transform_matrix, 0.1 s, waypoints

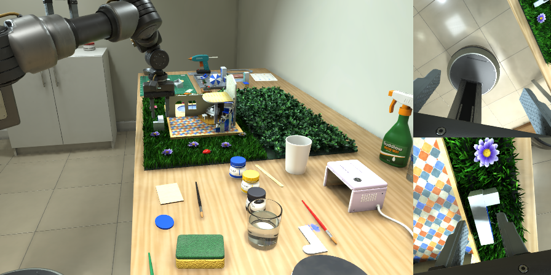R 638 -165 824, 0 0 -100, -71 70 0, 41. L 404 1 1152, 0 0 -100, 0 -100 0, 110. Camera -235 -986 1246, 75 52 -40, 57 -82 0
right matrix: -0.704 -0.711 -0.002 0.638 -0.711 0.704 -0.004 -0.165 0.004 -0.001 -1.000 0.824; gripper: 0.041
left matrix: 1.000 0.001 -0.001 0.404 0.001 -1.000 0.000 0.001 -0.001 0.000 -1.000 1.152; gripper: 0.110

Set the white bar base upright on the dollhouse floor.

right matrix: -0.704 -0.710 -0.003 0.638 -0.710 0.704 0.002 -0.165 0.000 0.003 -1.000 0.809
left matrix: 1.000 0.001 0.000 0.404 0.001 -1.000 0.001 0.000 0.000 -0.001 -1.000 1.152
